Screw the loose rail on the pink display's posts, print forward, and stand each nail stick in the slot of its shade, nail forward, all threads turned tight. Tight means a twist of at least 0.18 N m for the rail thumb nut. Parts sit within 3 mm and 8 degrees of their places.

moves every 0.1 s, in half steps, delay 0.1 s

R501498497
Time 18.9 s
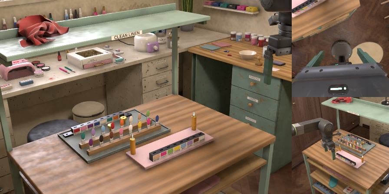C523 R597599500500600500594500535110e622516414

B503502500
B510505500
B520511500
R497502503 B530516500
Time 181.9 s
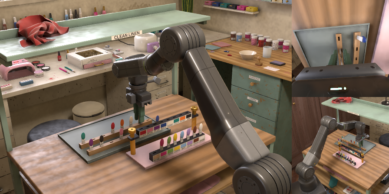C523 R489672583500600500560500420019e525572508

R502498499
R502498499500500500481
hold
hold
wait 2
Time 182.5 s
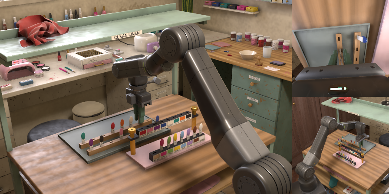C523 R489672584500600500560500420011e525572508

hold
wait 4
R502478499
R501458497
R503450495
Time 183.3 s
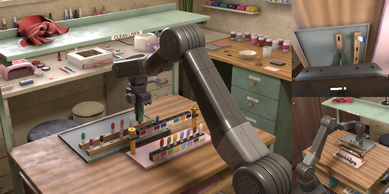C523 R489671584500600500560500420005e526572508

R505450490
R508452472
R513454449
R518458427
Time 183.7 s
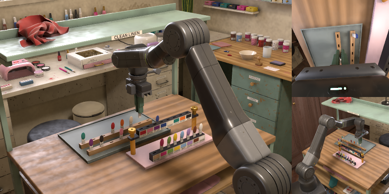C523 R490659579500600500560500420005e530564501

R523460410500502500500
R526462401
R525464397
R525468397
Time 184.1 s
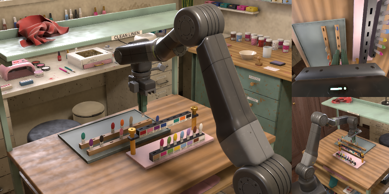C523 R494651563500600501560500420005e536555488

R525472397
R527482398
R526498401
R522526408
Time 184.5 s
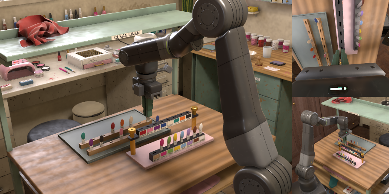C523 R499646540500600501560500420005e546545472

R519552420
R514568442
R509570465
R505550484
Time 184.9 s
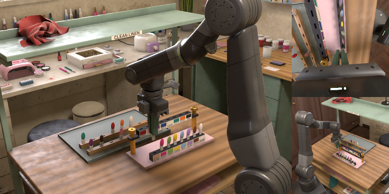C523 R503656523500600500560500420005e550543464

R503524495
R502508499
R500504500
hold
